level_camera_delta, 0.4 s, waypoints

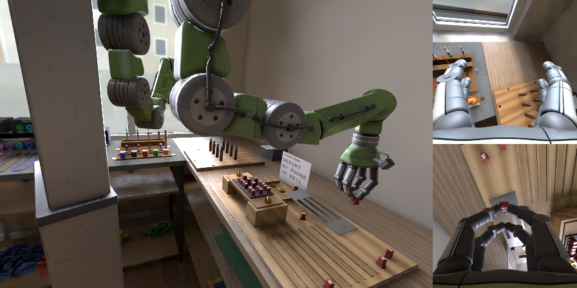R 419 282 538, 2 100 0, -99 2 -12, 8, tips 18 -12 147, 18 11 147, -18 6 146, -18 -6 146. L -212 73 1229, 10 62 78, 96 -26 8, 126, tips 18 74 147, 18 -74 147, -18 -74 147, -18 74 147. Base. Camera 425, 1 27 96, 100 -5 0

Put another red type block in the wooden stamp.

R364497586500486502492t500506498i500492497m500494497r500506497 L500500500500500500500
